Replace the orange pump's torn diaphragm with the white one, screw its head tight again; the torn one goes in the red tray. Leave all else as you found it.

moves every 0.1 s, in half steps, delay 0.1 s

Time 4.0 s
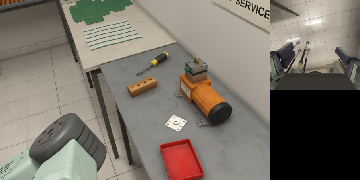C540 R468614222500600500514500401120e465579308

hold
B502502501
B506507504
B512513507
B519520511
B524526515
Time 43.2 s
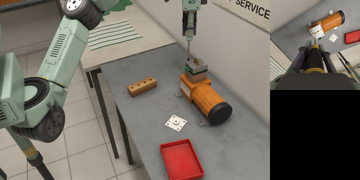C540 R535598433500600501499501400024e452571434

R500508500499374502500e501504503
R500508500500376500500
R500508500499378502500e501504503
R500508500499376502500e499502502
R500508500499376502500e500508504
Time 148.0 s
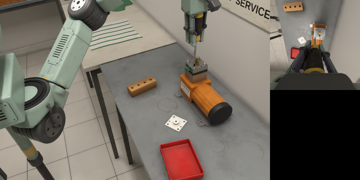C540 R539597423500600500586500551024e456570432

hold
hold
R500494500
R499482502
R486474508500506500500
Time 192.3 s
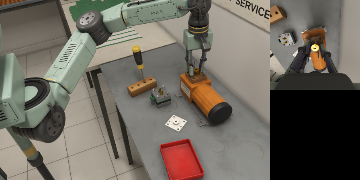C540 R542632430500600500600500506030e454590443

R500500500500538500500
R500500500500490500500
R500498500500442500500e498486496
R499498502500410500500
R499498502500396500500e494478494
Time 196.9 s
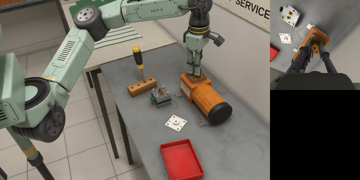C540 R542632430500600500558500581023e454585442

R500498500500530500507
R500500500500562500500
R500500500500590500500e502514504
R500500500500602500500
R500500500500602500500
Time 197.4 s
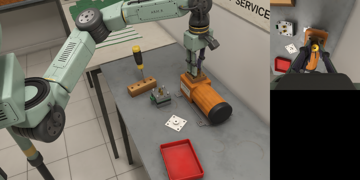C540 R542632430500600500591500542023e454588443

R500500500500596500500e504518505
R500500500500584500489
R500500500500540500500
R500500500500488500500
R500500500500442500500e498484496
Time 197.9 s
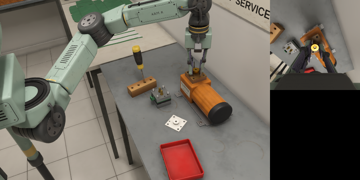C540 R542632429500600500598500482023e455592444

R499500502500412500500
R499500502500396500500
R499500502500398500500e494480494
R500500500500404500500
R500500500500416500500
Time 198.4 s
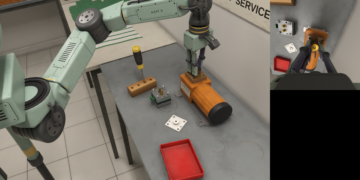C540 R542632430500600500580500559023e454588443

R500498500500448500500e496486495
hold
hold
R500496500500500500500
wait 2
R500498500500514500510
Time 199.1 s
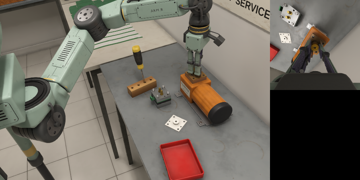C540 R542632430500600500558500581023e454585442

R500500500500532500507
R500500500500562500500
R498502499500588500500e503516507
R500502500500600500500
R500500500500604500500e504516505
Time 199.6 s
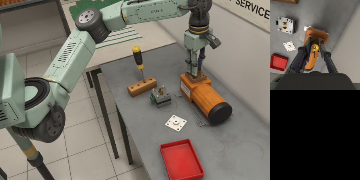C540 R542632430500600500586500551030e454588443

R500502500500596500500
R500500500500582500489
R500500500500540500500
R500500500502490501500
R500500500502442501500e499484495
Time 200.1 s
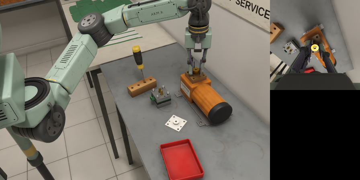C540 R542632430501600500598499480023e455592444

R500500500500412500500
R499500502500398500500e494478494
R500500500498396499500
R500500500500402500500e494480494
R500500500500416500500
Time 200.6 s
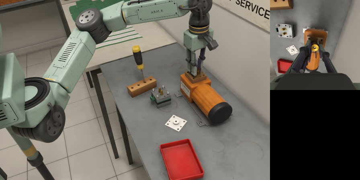C540 R542632430500600500585500552022e454588443

R500498500500450500500
R500496500
R500498500500496500500
hold
hold
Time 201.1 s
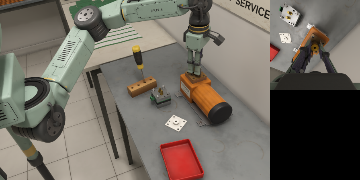C540 R542631430500600500558500582022e454586442

hold
R500490500
R500478500
R498460499
R498450499500502500500e501474487
R491452495500504500500e496472488
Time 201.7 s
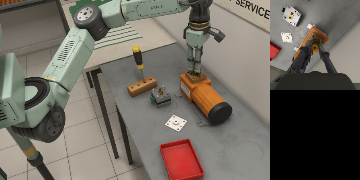C540 R542627430500600500558500582022e454584441

R482462487500508500500
R460486473500516500500
R437508457500526500500
R423528449500532500500e437508527
R418542446499534502500e437514527
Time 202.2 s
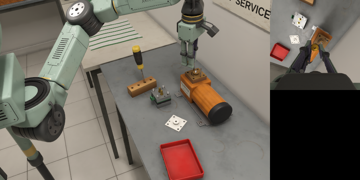C540 R534620424501600501567499574022e447580442

R418556446498534503500e441524527
R423562449499532502500e448532527
R427570451497530501500e455536524
R430576453497530501500e459538522
R441582459499526502500e470540519
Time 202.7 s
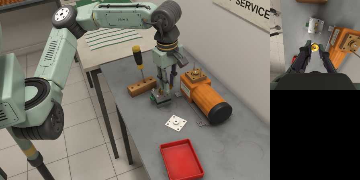C540 R513635410501600501586499551022e432586449

R451588465499520502500e478542517
R467582477499514502500e487538513
R483570490e497532510
R493552496
R498534499
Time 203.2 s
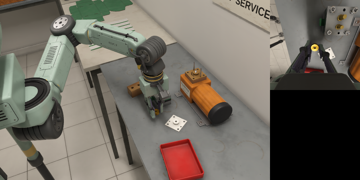C540 R502656403500600500593500536022e427596453

R500520500
R500512500
hold
R500502500
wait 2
R500500500
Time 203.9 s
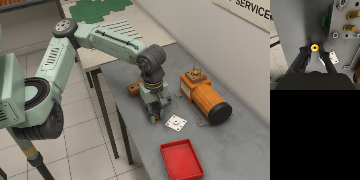C540 R502661402500600500593500536022e427599454

hold
hold
hold
R500500500500500500513
hold
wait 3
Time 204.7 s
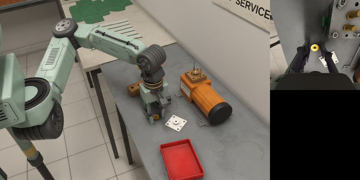C540 R502661402500600500593500536036e427598454

hold
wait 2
R500488500
R502472501500502500497
R509444505
R517420510500500500500
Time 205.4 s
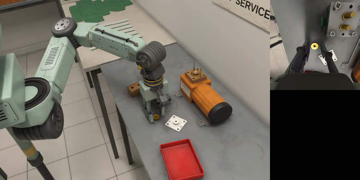C540 R502657403500600500593500536033e427598453

R530408520
R543406529e522456483
R557404537
R563410543
R570420547500502500500
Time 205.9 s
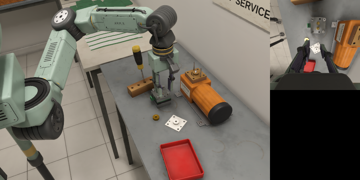C540 R513632410500600500593500536033e432588450

R577432551
R585446556e566480472
R587466557e569488472
R581492556e564500476
R570516547503502499500
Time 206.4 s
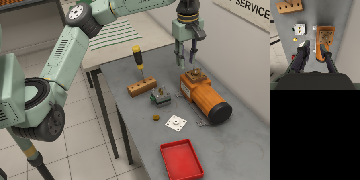C540 R534618424500600499594501535033e448583443

R543542529
R521558515
R508562507
R502554501
R500542500e492514509
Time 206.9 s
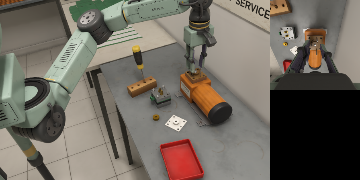C540 R542630430500600500594500534033e456589442

R500526500500500500483
hold
R500504500
hold
hold
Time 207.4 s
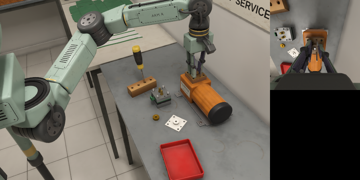C540 R542634430500600500594500534020e455591444

hold
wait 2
R500494500
R500484500
R500468500
R500458500
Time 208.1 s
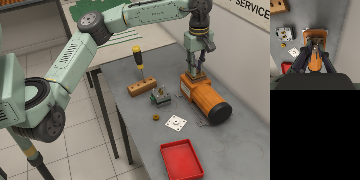C540 R542632430500600500594500534020e455591443

R500452500
R498450499
R494452494501508498500e497474489
R488454488501518498500e492476493
R475460475500538500500e487482499
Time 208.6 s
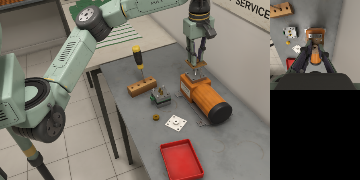C540 R541620429500600501595499531020e456585441

R462466463499558502500e478490505
R454472453499568502500e476498509
R451476447499574502500e477504512
R450486444499574502500e481508512
R452492440499574502500e487512511
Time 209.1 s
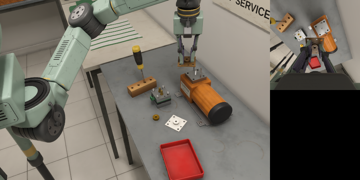C540 R530612418501600501597499475020e450583442

R453500434499574502500e490512508
R455508428499576502500e486496503
R458518418499572502500e495496501
R461530411499570502500e511512502
R471544405499558502500
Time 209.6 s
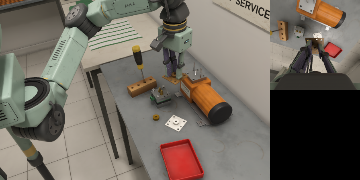C540 R518613398501600501560500420020e447584444

R479554403499542502500
R488564404499522502500
R494570405498508499500
R503576406e554512477
R509574412e558510470
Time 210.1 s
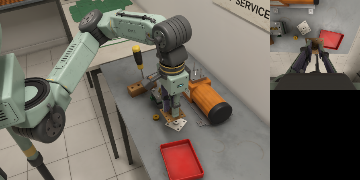C540 R514630373500600501536501407020e458589442

R512570418e557508467
R512560430
R511542451
R508528467
R505514484
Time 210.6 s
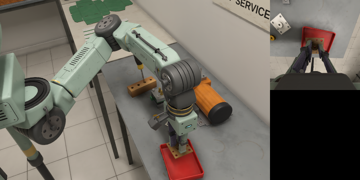C540 R517645355500600501536500407020e471591434

hold
hold
hold
hold
R500514500
R500530500
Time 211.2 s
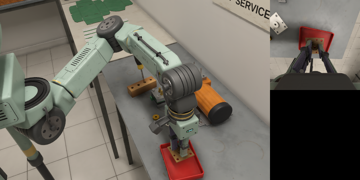C540 R517646354501600500537500407020e473592433

R500546500
R500552500
R500542500
R500530500
R500518500e500502500
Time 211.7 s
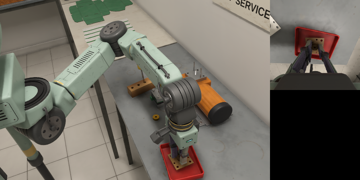C540 R517657354500600500537500407020e474598434

R500512500
hold
hold
R500500500500500500516
hold
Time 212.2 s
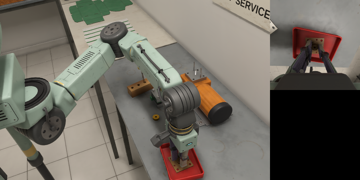C540 R517660354501600500537500407020e474598434

hold
hold
hold
hold
hold
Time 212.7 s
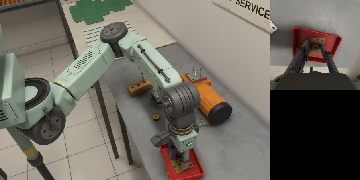C540 R517660354501600500537500407036e474598434

hold
R500490500
R500476500
R501464503500502500500
R501460505500506500500
R502464520500520500500
R501474536499536502500
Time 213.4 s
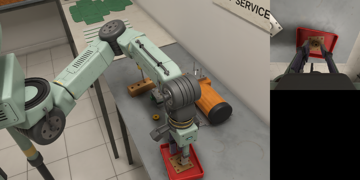C540 R518653355501600500535500406036e473596434

R503484553499552502500e469514528
R504494566502562501500
R505500573502566501500
R504504578500568500500
R505506585500566500500e452528532
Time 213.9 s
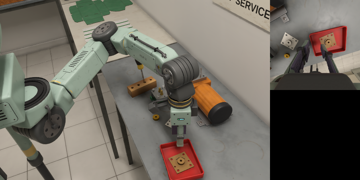C540 R518649369500600500488500401036e465601441

R505506585502562501500e442496530
R504504575502550501500e449488523
R503502565500536500500e462502517
R503502549500520500500
R503500534500510500500
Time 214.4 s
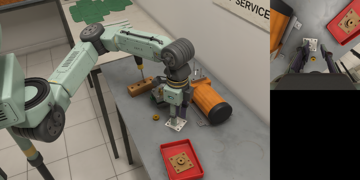C540 R519650390500600499442499418036e452604448

R501498517
R501500505503500499500
R500500500
hold
hold
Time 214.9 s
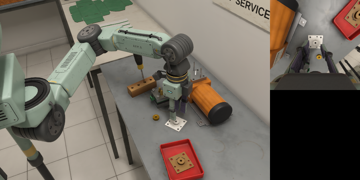C540 R520650394500600500439500421036e450605449

hold
R500516500
R498532499500502500500
R497542501
R497542501
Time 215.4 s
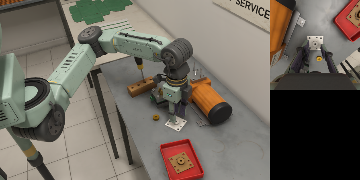C540 R520655394500600500438500421036e450607450

R498532499e495512504
R500520500
R500510500
hold
hold
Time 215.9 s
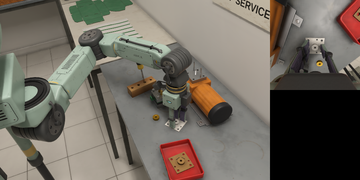C540 R519661394500600500438500421036e449610450

R500500500500500500490
R500500500500500500490
R500502500500500500480
hold
hold
hold
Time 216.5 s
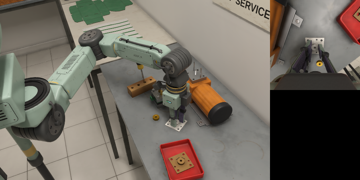C540 R519661394500600500438500421020e449610450

hold
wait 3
R500488500
R502470501500498500500
R505448508500488500500
R509430512500472500500e499458495
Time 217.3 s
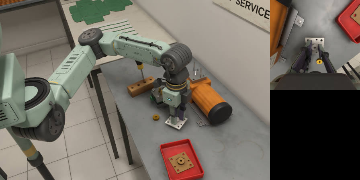C540 R519656394500600500439500421020e450609450

R514420523500452500500e496444491
R519418530500438500500e495444490
R521426534500430500500e496448488
R521436534500428500500e497450486
R524442533500426500500e498452485
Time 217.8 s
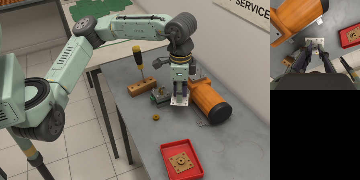C540 R524636402500600500486500401020e449596448

R524448533500428500500e499458486
R521454534500428500500e499460486
R521458534500428500500e500462484
R521464534503428499500e500466484
R523468535503428499500e503468483
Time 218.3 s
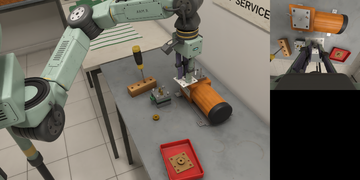C540 R530623411500600499550499414020e448585444

R523472535500426500500e503470483
R523476535500426500500e506474483
R521482534501428498500e512492491
R521486534503428499500e516506496
R523490535500426500500e516500493
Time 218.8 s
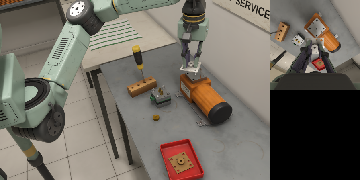C540 R536617420500600500593500464020e450578440

R523496535500426500500
R521502531501432498500
R520510529503438499500
R514520523500452500500
R508526514500470500500e502502501
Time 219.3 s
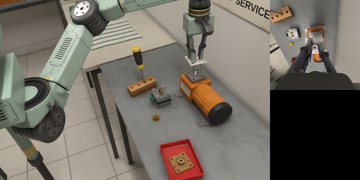C540 R541617428500600500597500525020e454578438

R503526507500486500500
R502520501
hold
R500504500
hold
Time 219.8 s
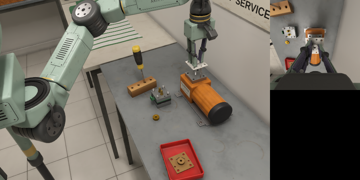C540 R542622430500600499594501534020e454580439

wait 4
R501504503501502498500
R501508503
R500510500500500500500
R500512500
R500512500
